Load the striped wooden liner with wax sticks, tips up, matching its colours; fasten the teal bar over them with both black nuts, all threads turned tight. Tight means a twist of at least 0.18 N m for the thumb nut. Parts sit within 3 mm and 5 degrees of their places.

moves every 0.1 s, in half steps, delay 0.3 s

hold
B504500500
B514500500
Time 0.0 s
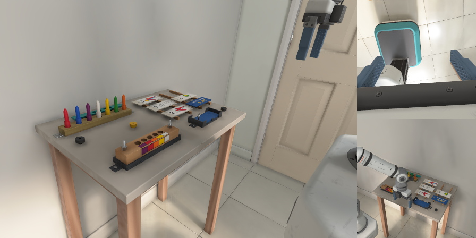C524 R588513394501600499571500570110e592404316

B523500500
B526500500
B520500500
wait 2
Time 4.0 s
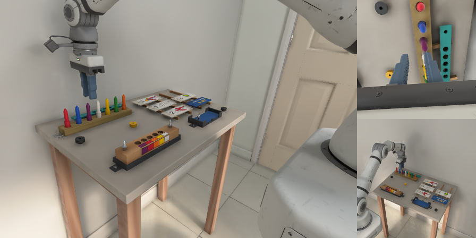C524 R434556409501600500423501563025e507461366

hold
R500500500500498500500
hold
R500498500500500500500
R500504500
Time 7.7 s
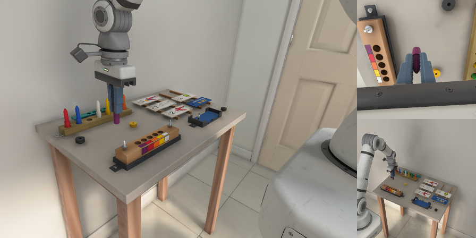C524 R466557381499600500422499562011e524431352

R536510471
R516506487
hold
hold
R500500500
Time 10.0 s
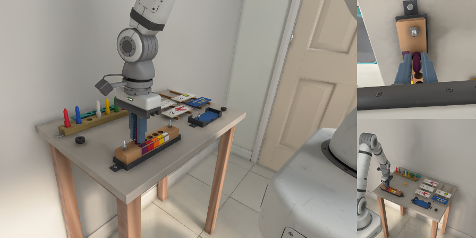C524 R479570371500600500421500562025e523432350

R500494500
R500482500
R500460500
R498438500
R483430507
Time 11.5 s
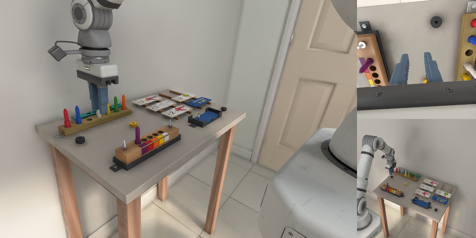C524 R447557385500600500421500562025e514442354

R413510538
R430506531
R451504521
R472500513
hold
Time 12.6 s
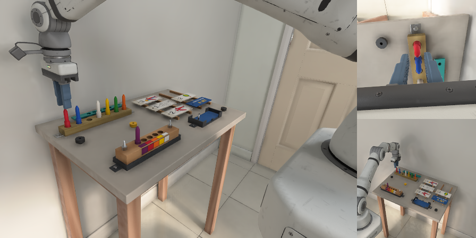C524 R421560396500600500421500562025e500469360

R500548502
R500544502
R500534500
R500516500
R500506500
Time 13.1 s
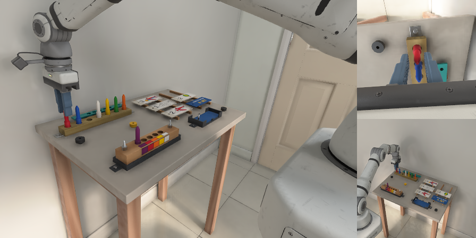C524 R421568397500600500421500562025e499474361

R500500500
R500500500500500500484
hold
hold
hold
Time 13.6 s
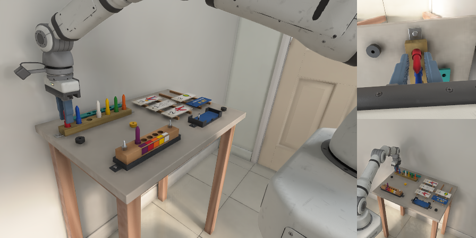C524 R421572397500600500421500562025e498475361

hold
hold
R500496500
R500486500
R500472500
R506448497
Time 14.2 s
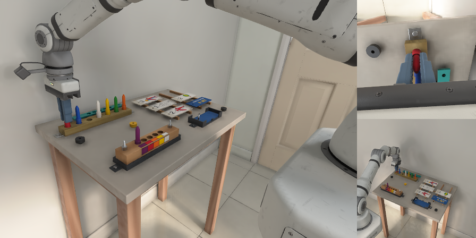C524 R421572397500600500421500562011e498475361

R517432493
R544436484
R571456477
R592478471
R600492470
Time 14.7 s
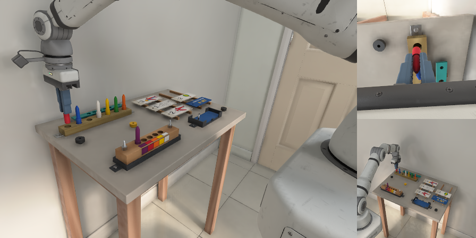C524 R425560395500600500421500562011e502464360

R602500468
R600502468
R600502468
R602502468
R602504466
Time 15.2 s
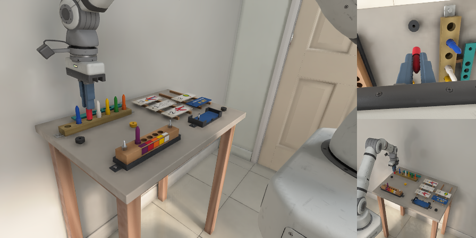C524 R449557388499600500421499562011e515441355

R599508464
R591512465
R580514470
R559512477
R536510485
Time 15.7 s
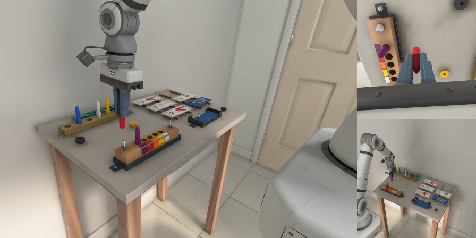C524 R472558380499600500421499562011e527429351

R517506493
hold
hold
hold
R500508498
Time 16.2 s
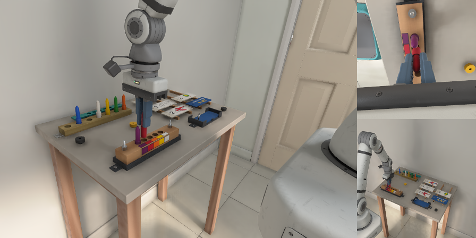C524 R483561375500600500421500562011e530426350

R500518498
R500530498
R500534500502500500500
R500532500
R500526500
R500514500
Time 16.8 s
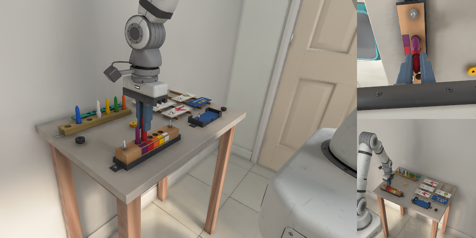C524 R483565375500600500421500562011e527429352

hold
hold
R500500500500500500514
hold
hold
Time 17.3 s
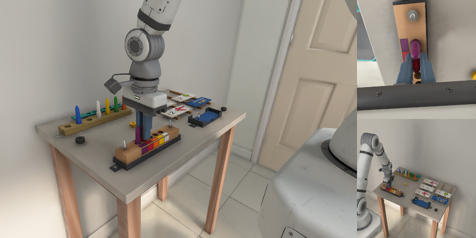C524 R483570375500600501421500562011e525431353

hold
hold
hold
R500492500
R500478500
R500456502
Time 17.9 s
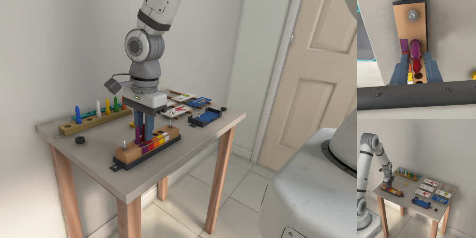C524 R483570375500600501421500562025e525431353

R499432504
R490428524
R475446555
R462474584
R457496599
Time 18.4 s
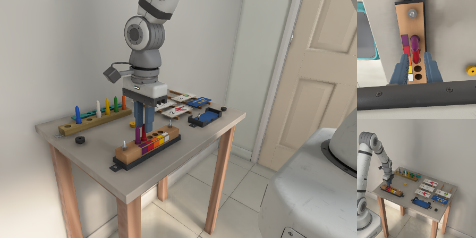C524 R482559376500600501421499562025e531425350

R455508603
R455512603
R453512604
R453510604
R455510601
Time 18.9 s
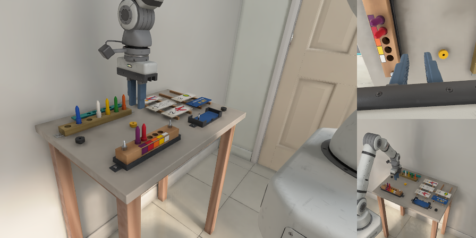C524 R473555398500600500421500562025e527434362

R455510601
R457510599
R458510595
R465508577
R475504555
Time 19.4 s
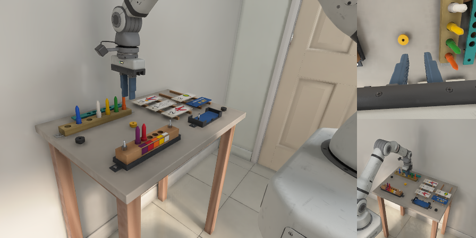C524 R461558424500600500421500562025e520451376

R487502531
R494500513
hold
hold
hold
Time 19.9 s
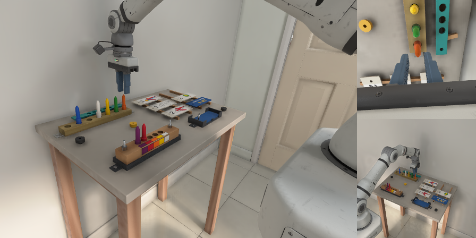C524 R454560439500600500421500562025e517463382

R502512498
R502524498
R502542498
R500548498
R500546498
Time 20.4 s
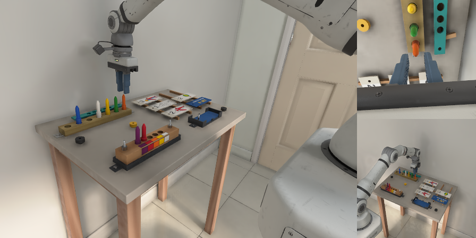C524 R454561439500600501421500562025e517464382

R500534500
R500516500
hold
R502500500
R502500500500500500484
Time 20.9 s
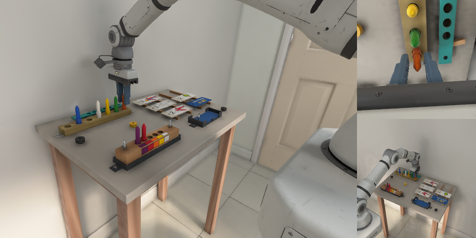C524 R454572439500600501421500562025e515469384

hold
hold
hold
R500496500
R500486500
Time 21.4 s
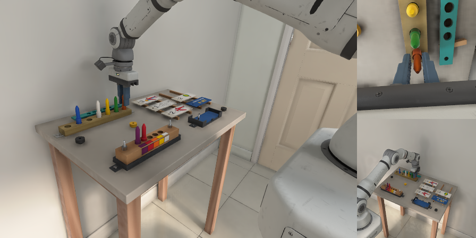C524 R455572439500600501421500562011e515469384

R500472498
R503448493
R507430484
R523436457
R536458429
